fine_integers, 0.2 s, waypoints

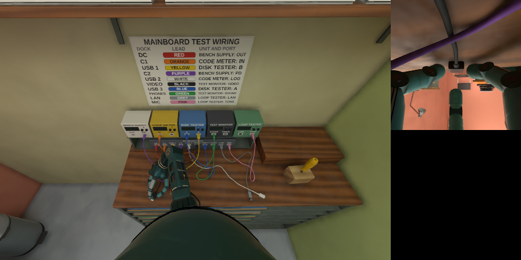R 355 205 26, -71 25 -66, -60 -71 37, 33, tips 0 -25 152, 22 12 152, -22 12 152. Base. Head 0 50. Camera 107 0 814, 64 0 -77, 0 -100 0
35549,20547,2633,25426,-11646,-12684,3313,0,-2486,15231,2156,1244,15232,-2151,1242,15193,0,0,0,6,8734

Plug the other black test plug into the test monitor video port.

35583,20546,2049,25419,-11623,-12634,3305,0,-2488,15227,2148,1267,15227,-2149,1267,15189,-10,0,0,0,8708
